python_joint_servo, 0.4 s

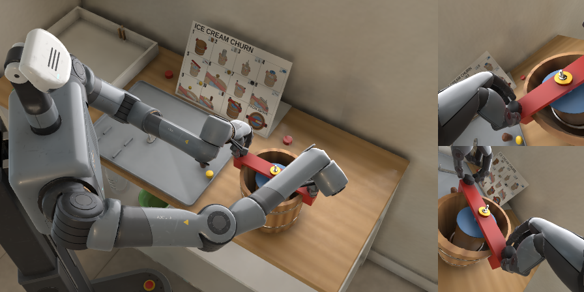R joints 66 23 -57 46 96 -58 -53, 701 -45 234, 0 1 -100, 28 96 1, 28, tips 17 23 124, 25 67 125, 6 67 124, -13 40 67. L joints 22 23 -45 107 -6 -106 90, 533 134 242, 1 1 -100, -71 -70 -1, 27, tips 16 -23 123, 25 -67 124, 6 -67 125, -13 -40 67. Torso joints 845. Base. Camera 260 -834 1572, 12 59 -79, 97 -23 -2
right.servo_j([1.159, 0.404, -0.998, 0.794, 1.679, -1.016, -0.918])
right.gripper.move(0.028)
right.move_thumb(0.017, 0.023, 0.124)
right.move_index(0.025, 0.067, 0.125)
right.move_middle(0.006, 0.067, 0.124)
right.move_ring(-0.013, 0.040, 0.067)
left.servo_j([0.386, 0.399, -0.778, 1.859, -0.108, -1.858, 1.564])
left.gripper.move(0.027)
left.move_thumb(0.016, -0.023, 0.123)
left.move_index(0.025, -0.067, 0.124)
left.move_middle(0.006, -0.067, 0.125)
left.move_ring(-0.013, -0.040, 0.067)
torso.move(0.845)
base.move(0.000, 0.000, 0.000)

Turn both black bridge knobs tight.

right.servo_j([1.185, 0.358, -0.976, 0.698, 1.708, -1.066, -1.017])
right.gripper.move(0.009)
right.move_thumb(0.018, 0.036, 0.121)
right.move_index(0.025, 0.063, 0.124)
right.move_middle(0.006, 0.063, 0.123)
right.move_ring(-0.013, 0.040, 0.064)
left.servo_j([0.394, 0.375, -0.770, 1.832, -0.120, -1.889, 1.597])
left.gripper.move(0.010)
left.move_thumb(0.017, -0.031, 0.123)
left.move_index(0.025, -0.066, 0.124)
left.move_middle(0.006, -0.065, 0.124)
left.move_ring(-0.013, -0.040, 0.064)
